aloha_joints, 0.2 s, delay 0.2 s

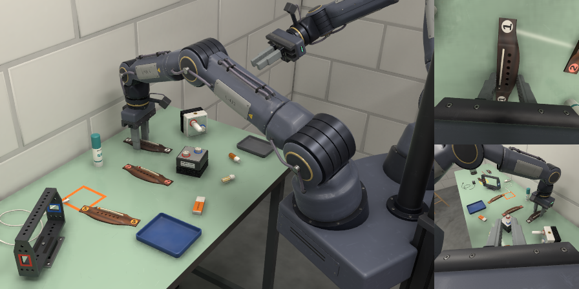R joints 2 36 17 97 51 50 66, 482 49 273, 0 92 -39, 100 0 0, 16. L joints 8 72 -15 36 -6 69 24, 663 326 14, -2 -1 -100, -55 83 0, 37. Torso joints 520. Base. Camera -560 831 788, 73 -46 -51, -52 -85 2
[0.134, 1.254, -0.260, 0.637, -0.099, 1.204, 0.413, 0.33, 0.037, 0.622, 0.288, 1.699, 0.886, 0.880, 1.158, 0.14, 0.520, 0.000, 0.000, 0.000]

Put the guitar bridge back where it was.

[0.134, 1.252, -0.260, 0.650, -0.100, 1.186, 0.411, 0.51, 0.037, 0.623, 0.288, 1.698, 0.885, 0.881, 1.158, 0.14, 0.520, 0.000, 0.000, 0.000]
